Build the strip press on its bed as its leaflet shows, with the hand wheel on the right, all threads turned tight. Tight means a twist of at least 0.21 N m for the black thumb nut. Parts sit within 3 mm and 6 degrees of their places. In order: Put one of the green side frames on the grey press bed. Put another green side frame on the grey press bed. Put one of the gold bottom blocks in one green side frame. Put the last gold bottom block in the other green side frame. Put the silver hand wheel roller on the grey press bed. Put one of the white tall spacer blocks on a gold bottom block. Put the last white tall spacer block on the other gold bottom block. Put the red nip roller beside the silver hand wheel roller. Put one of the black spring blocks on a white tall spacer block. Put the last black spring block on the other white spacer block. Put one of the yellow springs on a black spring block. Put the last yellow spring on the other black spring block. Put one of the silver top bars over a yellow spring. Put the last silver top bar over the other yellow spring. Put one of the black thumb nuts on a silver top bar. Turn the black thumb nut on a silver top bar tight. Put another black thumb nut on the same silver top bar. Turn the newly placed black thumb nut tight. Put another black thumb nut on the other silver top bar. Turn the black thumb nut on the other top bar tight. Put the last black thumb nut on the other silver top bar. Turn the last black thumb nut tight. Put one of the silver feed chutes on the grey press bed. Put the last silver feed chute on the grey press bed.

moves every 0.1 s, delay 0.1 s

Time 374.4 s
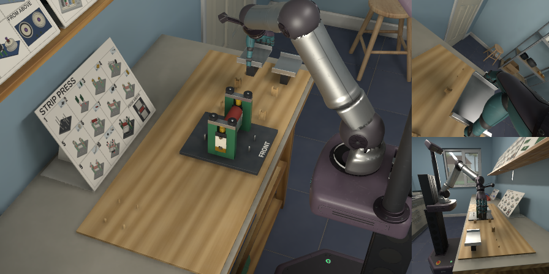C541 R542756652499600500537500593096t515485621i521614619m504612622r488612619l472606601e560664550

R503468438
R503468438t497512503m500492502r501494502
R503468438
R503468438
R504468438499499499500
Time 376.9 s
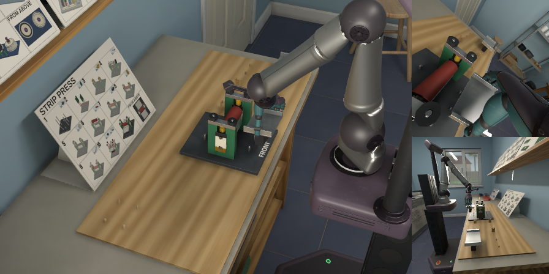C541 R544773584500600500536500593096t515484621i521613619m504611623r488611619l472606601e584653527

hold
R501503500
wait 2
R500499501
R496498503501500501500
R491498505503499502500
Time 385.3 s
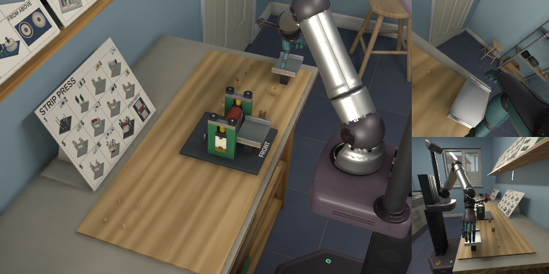C541 R575779685500600499538500593096t515472614i521622615m504622616r487623611l472617593e569675586

hold
R501505498
R501511498501500500500
R501517498
R500518499
R500517499
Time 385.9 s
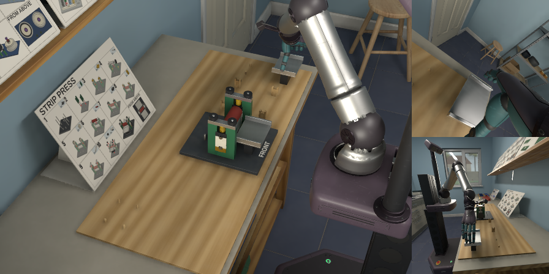C541 R575782684501600500538500593096t515472614i521622615m504622616r487623611l472617593e568677587

R500514499
R501509499
hold
hold
Rt500504502i500492505m500495504r500495504l500494505
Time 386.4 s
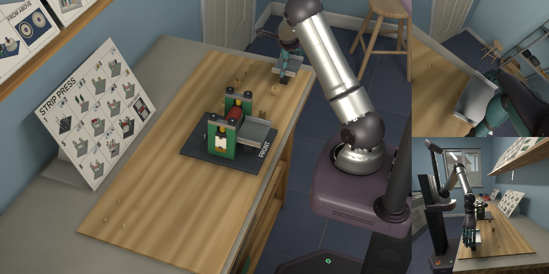C541 R575788684501600500538500593096t515472614i521622615m504622616r487623611l472617593e566680589

Rt500505503
Ri500492505m500494504r500495504l500495504
Rt500503502i500499500m500494503r500495503l500491506
Rt500502501m500494503r500494503
Rt500503501m500495503r500494503
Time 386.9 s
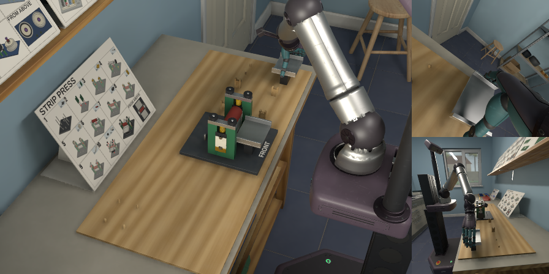C541 R575787685501600500538499593096t515477617i521617618m504615621r487616616l472607601e566680589

Rt500504502m500500499r500495503l500496502
Rt500504502m500501499r500501500l500496502
Rt500503502l500497502
Rt500504503l500500501
Rt500504503
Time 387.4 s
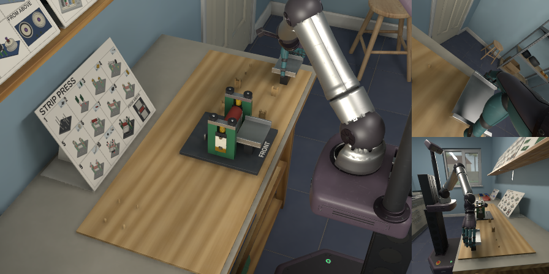C541 R575787685501600500538499593096t515482620i521617618m504614621r487615618l472603603e565680589

Rm500499500r500498501l500501500
Rt500508502i500496502m500497501l500504497
Rt501515503i500493503m500495501r500496501
Rt501518504i500491504m500494502r500495502
Rt500515503m500493501l499502499
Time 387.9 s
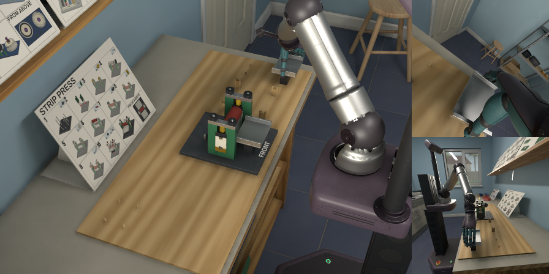C541 R575787684501600500538499593096t515486621i521616618m504614621r487615617l473604602e565680589

Rt499513503
Ri500492503r501495502l499501499
Rl500502498
hold
R500499499
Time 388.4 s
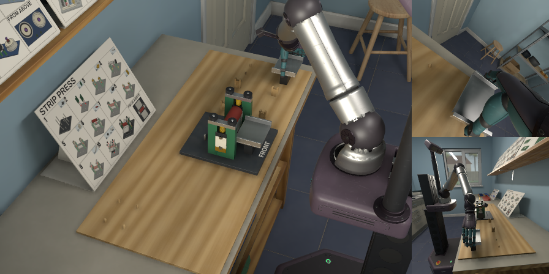C541 R575787685501600501538499593096t515486621i521615618m504614621r487614618l472606601e565680589

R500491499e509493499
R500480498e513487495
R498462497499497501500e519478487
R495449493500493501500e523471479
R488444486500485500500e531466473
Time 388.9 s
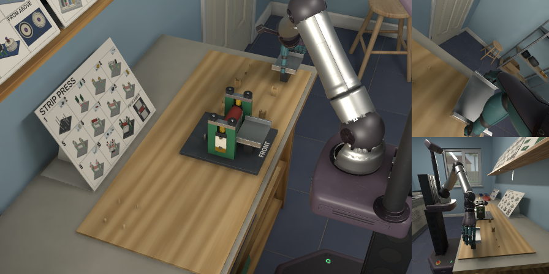C541 R575783684501600500537500593096t515486621i521615618m504613621r487614618l472607600e568677587

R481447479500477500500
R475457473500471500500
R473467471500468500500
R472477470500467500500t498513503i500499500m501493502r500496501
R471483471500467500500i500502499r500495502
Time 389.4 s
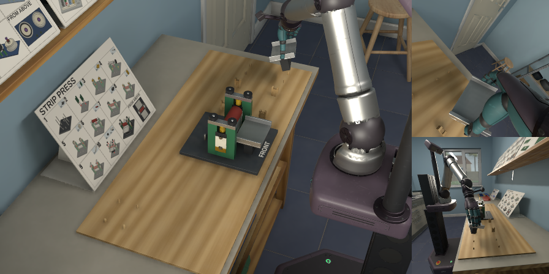C541 R567763676501600500505500600096t516487622i521609621m503614621r487613619l472607600e583663575

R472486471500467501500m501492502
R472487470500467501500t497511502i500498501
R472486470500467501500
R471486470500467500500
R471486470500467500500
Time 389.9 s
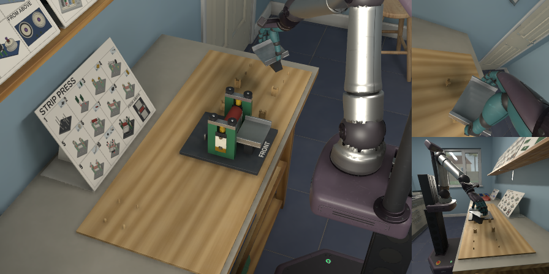C541 R554757663501600501457500590096t515487622i521609621m504614621r487613619l472607600e600658571

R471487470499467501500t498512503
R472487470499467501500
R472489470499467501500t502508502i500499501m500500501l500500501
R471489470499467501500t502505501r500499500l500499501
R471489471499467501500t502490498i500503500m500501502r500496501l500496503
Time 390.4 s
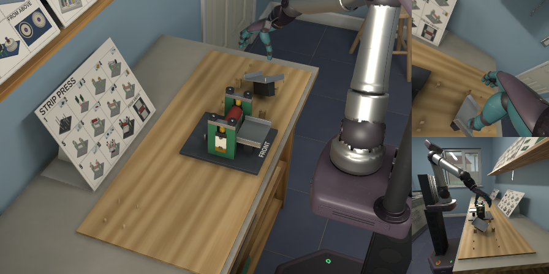C541 R542751651501600501419500559093t513499625i521608621m504607623r487608620l472608600e612659573

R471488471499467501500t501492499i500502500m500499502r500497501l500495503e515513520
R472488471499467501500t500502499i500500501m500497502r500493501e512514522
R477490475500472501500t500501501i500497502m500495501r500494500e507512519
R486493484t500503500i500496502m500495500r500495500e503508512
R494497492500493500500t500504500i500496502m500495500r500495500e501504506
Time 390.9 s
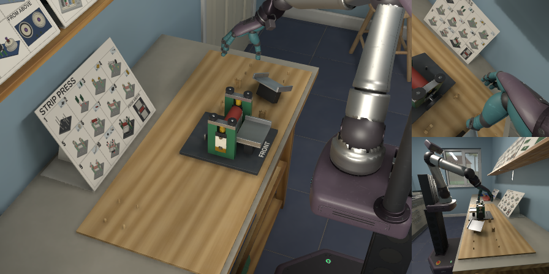C541 R529746639500600501401499515094t515498625i521609623m504605625r487601621l472602603e617664581

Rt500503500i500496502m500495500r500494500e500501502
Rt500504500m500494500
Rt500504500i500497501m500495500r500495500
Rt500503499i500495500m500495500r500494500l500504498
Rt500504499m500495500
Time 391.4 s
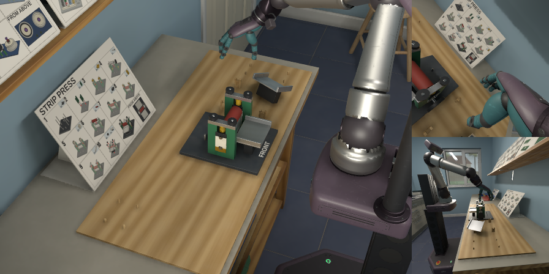C541 R528746637500600501400500508081t515503625i521602625m504596625r488592621l472603603e617665582

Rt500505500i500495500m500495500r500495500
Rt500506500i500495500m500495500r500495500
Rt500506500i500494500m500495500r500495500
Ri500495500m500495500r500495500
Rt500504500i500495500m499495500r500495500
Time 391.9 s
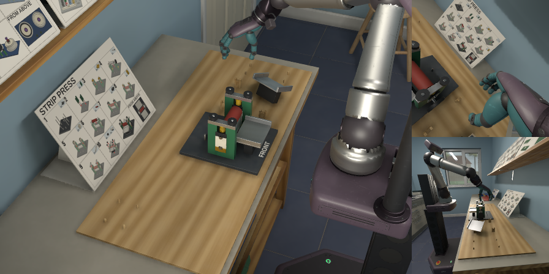C541 R528746637500600501400500509067t515510624i521594625m505589625r488585621l472606601e617665582

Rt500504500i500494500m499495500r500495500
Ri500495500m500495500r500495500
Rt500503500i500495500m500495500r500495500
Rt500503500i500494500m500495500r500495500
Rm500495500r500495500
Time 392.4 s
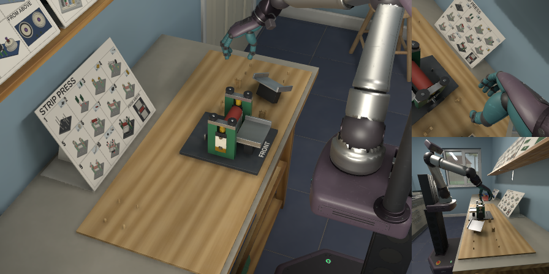C541 R528746637500600501400500509054t515515624i521586625m504581625r488577621l472606601e617665582

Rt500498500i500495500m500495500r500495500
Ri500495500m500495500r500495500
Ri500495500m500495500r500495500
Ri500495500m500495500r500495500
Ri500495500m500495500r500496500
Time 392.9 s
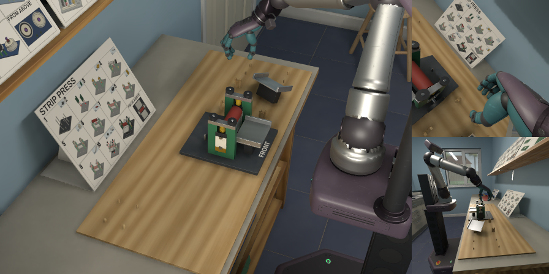C541 R528746637500600501400500509046t515514624i521577625m504573625r488569621l472606601e617665582

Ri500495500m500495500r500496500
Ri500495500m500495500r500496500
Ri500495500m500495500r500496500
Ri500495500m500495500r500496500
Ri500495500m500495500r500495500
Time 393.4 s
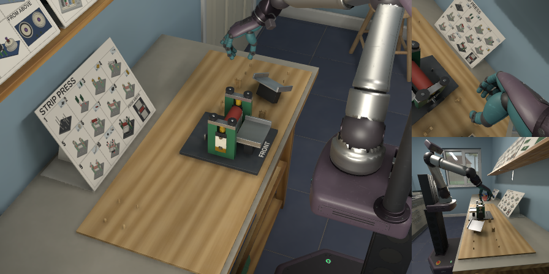C541 R528746637500600501400500509038t515514624i521569625m504565625r488562621l472606601e617665582

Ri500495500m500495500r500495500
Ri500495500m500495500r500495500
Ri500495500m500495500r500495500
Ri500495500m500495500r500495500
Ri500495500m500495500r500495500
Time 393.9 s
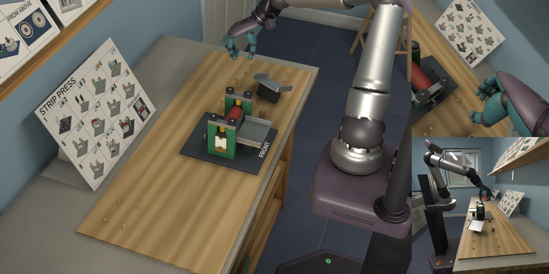C541 R528746637500600501400500509031t515514624i521561625m504557625r488555622l472606601e617665582

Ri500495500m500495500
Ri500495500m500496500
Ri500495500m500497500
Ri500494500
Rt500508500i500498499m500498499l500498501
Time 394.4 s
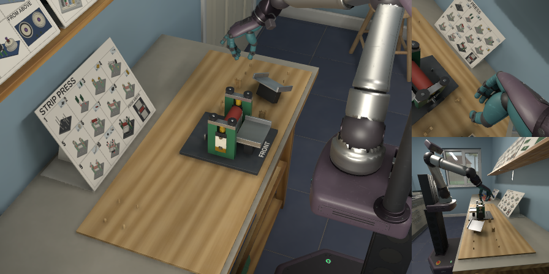C541 R528746637500600501400500509024t515514624i521555626m504551625r488551622l472606601e617665582

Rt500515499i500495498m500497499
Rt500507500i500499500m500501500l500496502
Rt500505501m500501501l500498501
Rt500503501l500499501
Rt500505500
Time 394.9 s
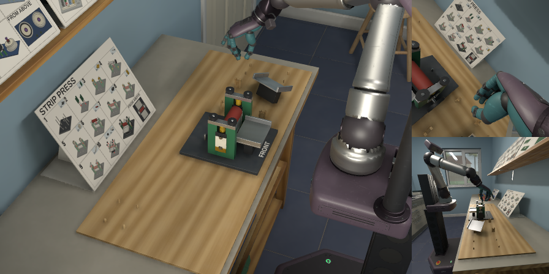C541 R528746637500600501400500509012t515524624i521551626m504550625r488551622l472603603e617665582

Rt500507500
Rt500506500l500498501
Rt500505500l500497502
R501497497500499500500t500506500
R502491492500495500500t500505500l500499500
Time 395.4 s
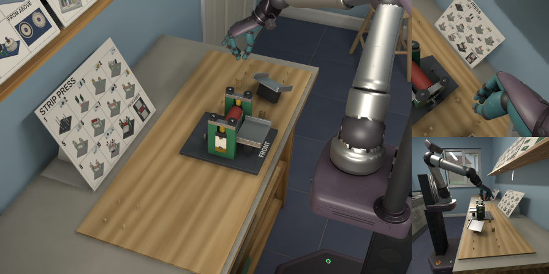C541 R528746637500600501400500509004t515532625i521551626m504550626r488551622l472601604e617665582

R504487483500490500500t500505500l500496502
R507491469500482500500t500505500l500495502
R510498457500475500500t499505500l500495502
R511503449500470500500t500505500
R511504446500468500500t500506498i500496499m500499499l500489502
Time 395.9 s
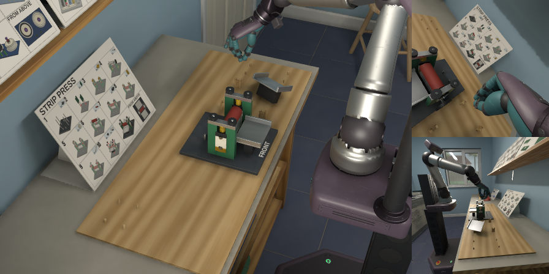C541 R530743628500600501400500490000t515539625i521551626m504550626r488551622l472594607e621664580

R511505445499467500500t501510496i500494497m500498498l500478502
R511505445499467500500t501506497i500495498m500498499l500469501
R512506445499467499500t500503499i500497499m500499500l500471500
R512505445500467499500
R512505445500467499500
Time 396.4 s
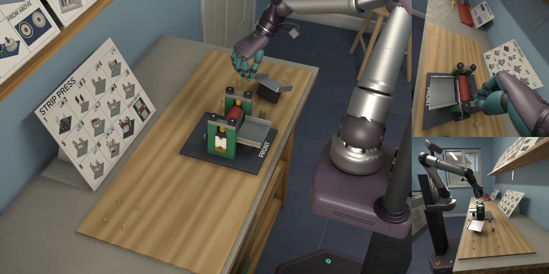C541 R535745603499600501419500441000t515541624i522551626m504549625r488551622l472558610e627666579

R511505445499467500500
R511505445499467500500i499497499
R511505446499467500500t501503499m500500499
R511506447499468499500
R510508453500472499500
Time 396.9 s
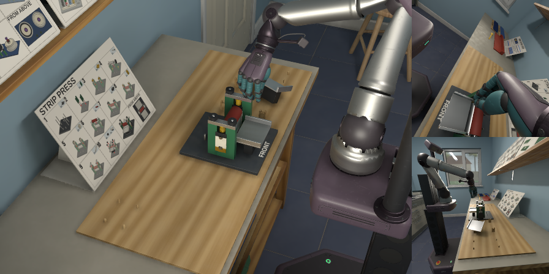C541 R539747582499600500452500412000t515541624i521551626m504549625r488551622l472553610e628667581

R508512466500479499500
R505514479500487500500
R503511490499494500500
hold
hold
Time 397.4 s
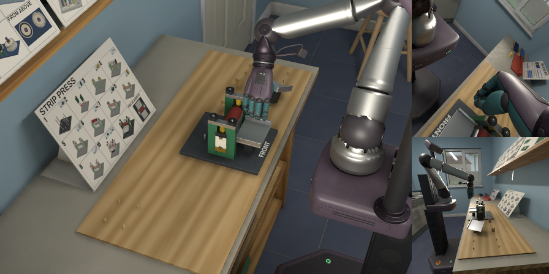C541 R542752568500600500480500402000t515541624i521551626m504550624r488551622l472553610e625668585

hold
R499493506
R497488514
R494490531
R490497545
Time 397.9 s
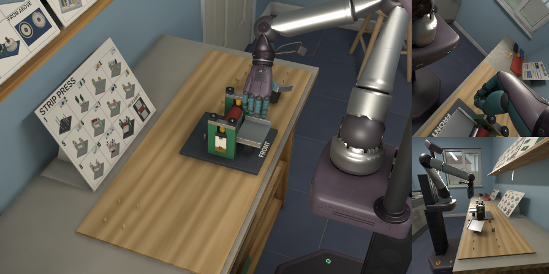C541 R541750571500600500480500402000t515541624i521551626m504550624r488551622l472553610e625669585

R488504557
R487506562
R487507564
R487507564
R487507564
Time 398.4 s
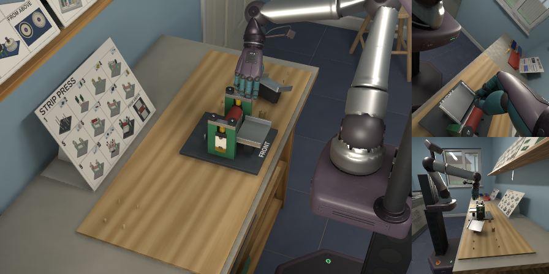C541 R536751595500600499480499402000t515541624i521551626m504550624r488551622l472553610e619677596

R487507563
R487507563
R487507562
R487507560
R488508555
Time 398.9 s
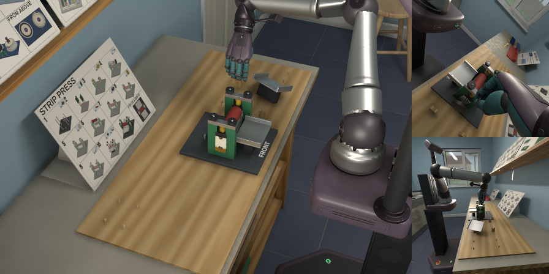C541 R529755626500600499480499402000t515541624i521551626m504550624r488551622l472553610e606691610

R492511540
R495514524
R498511510
hold
hold
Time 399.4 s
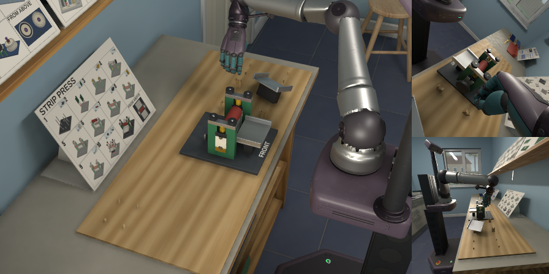C541 R527760637500600499480499402000t515541624i521551626m504550624r488551622l472553610e599699614

hold
R505492502501503500500
R510486508501506500500
R522486520500513500500
R532491530500519500500
R541497539500525500500e533502501
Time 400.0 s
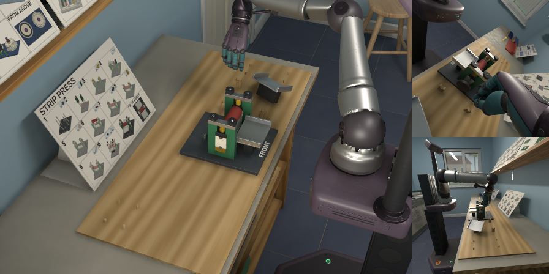C541 R531756641500600500471500404000t515541624i521551626m504550624r488551622l472553610e603697613

R545499543500527500500
R546500544500528500500
R546500544500528500500
R546499543501528500500
R546498544501528500500
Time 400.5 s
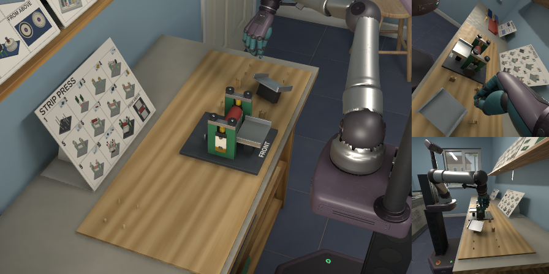C541 R550756660500600500436500423000t515541624i521551626m504550624r488551622l472553610e617698613

R546499544501528500500
R545499544501528500500
R544500542500527500500
R540501538501524500500
R529507527501518500500
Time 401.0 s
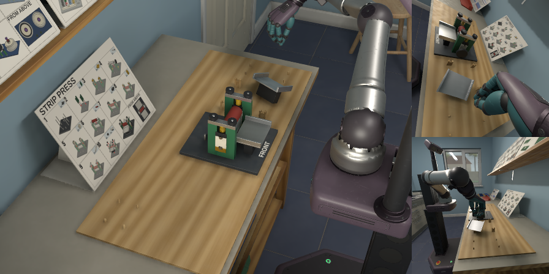C541 R568756678500600500412500453000t515541624i521551626m504550624r488551622l472553610e623701613

R517512516501511500500
R508511506
hold
hold
hold
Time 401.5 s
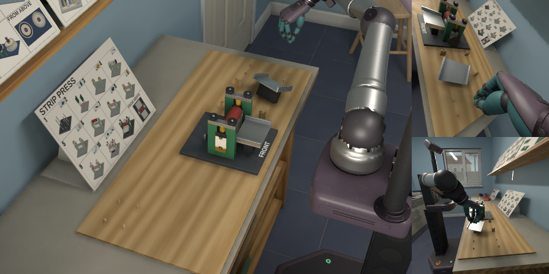C541 R576760686500600500405500468000t515541624i521551626m504550624r488551622l472553610e625704613

hold
hold
hold
R500499498
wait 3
R498494495498504499500t500497501i500504501m500506502r499507502l498506501
R495491491497509499500t499473503i501531503m499534504r497534504l494527501e508492494
R492494485494516499500t502443496i503560494m500556498r498557497l495552491e514485488
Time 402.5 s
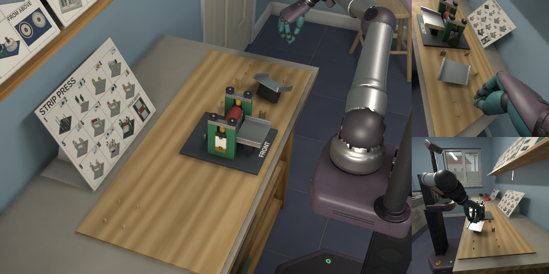C541 R575759685501600499405500470000t515539625i521553626m504553626r487555623l471557610e625704613

R490503480492522499500t499442490i500561488m501558490r500560488l500554483e519482484
R488510476490527499500t498458487i499536488m501537489r502538487l504534484
R487514475490529500500t497480490i498517491r502517492l504513491
R487515474490530501500t501491495m500509496r501506497l502507494
R487515474490530502500t502497498
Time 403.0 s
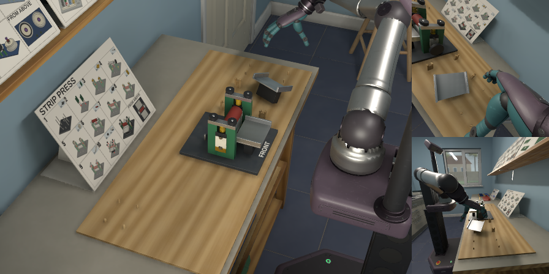C541 R570762676500599486400500505096t513474615i521619616m504617618r487620613l470615595e632696607

R487515473489530503500r500501499l501503497
R487515473489530504500m500501499
R488516473490530504500
R488516473491529505500
R489517474492528506500
